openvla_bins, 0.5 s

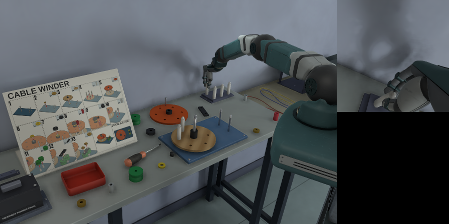R 209 -145 1723, -4 87 50, -26 -49 83, 7, tips 15 34 124, 24 56 125, 6 57 125. Base. Camera 787, 3 -87 -49

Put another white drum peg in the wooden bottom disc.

124 115 96 128 125 126 0 128 128 128 128 128 128 128 128 128 128 128 128
